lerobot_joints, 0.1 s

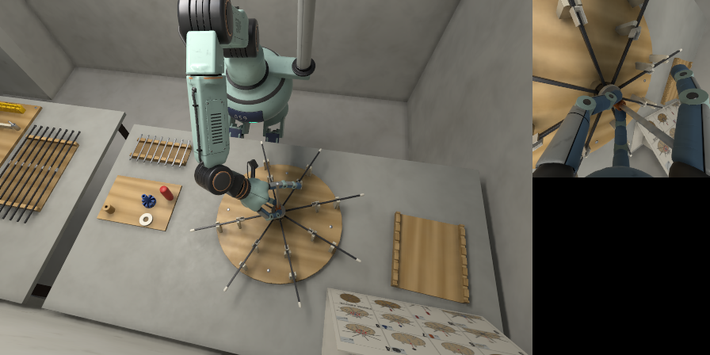R joints -7 31 98 44 56 -92, 450 211 105, -16 58 -79, 41 77 49, 59, tips 0 -7 147, 71 41 147, -21 11 147. Torso joints 203. Base. Camera 794 286 929, -46 -14 -88, -19 98 -5
{"j1.pos": -7.1, "j2.pos": 31.3, "j3.pos": 97.5, "j4.pos": 44.3, "j5.pos": 56.5, "j6.pos": -91.9, "grip.pos": 42, "thumb_x.pos": 0.0, "thumb_y.pos": -7.1, "thumb_z.pos": 146.6, "index_x.pos": 71.1, "index_y.pos": 41.4, "index_z.pos": 146.7, "middle_x.pos": -20.6, "middle_y.pos": 10.7, "middle_z.pos": 147.3, "t1.pos": 202.6, "forward.pos": 0.0, "left.pos": 0.0, "turn_left.pos": 0.0}

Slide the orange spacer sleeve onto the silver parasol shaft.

{"j1.pos": -7.1, "j2.pos": 31.3, "j3.pos": 97.6, "j4.pos": 44.3, "j5.pos": 56.4, "j6.pos": -91.8, "grip.pos": 42, "thumb_x.pos": 0.0, "thumb_y.pos": -11.1, "thumb_z.pos": 146.6, "index_x.pos": 70.4, "index_y.pos": 40.8, "index_z.pos": 146.8, "middle_x.pos": -23.6, "middle_y.pos": 12.7, "middle_z.pos": 147.3, "t1.pos": 202.6, "forward.pos": 0.0, "left.pos": 0.1, "turn_left.pos": 0.0}
